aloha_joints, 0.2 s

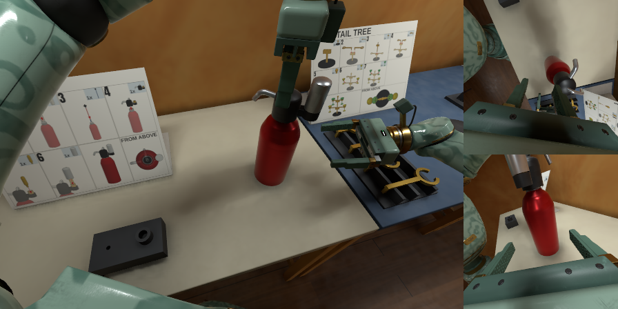R joints 71 43 -80 67 -47 85 -124, 520 -138 1027, -14 97 -21, 99 15 0, 110. L joints 110 10 -76 87 155 -137 -138, 430 4 1215, 0 0 -100, 100 -1 0, 50. Torso joints 364. Base. Camera 132 18 1396, 62 15 -77, 24 -97 0
[1.928, 0.177, -1.319, 1.513, 2.714, -2.387, -2.413, 0.46, 1.237, 0.743, -1.393, 1.178, -0.826, 1.480, -2.172, 1.00, 0.364, 0.000, 0.000, 0.000]

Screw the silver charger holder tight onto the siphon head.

[1.876, 0.306, -1.328, 1.761, 2.685, -2.310, -2.356, 0.46, 1.280, 0.810, -1.386, 1.179, -0.847, 1.581, -2.186, 1.00, 0.364, 0.000, 0.000, 0.000]
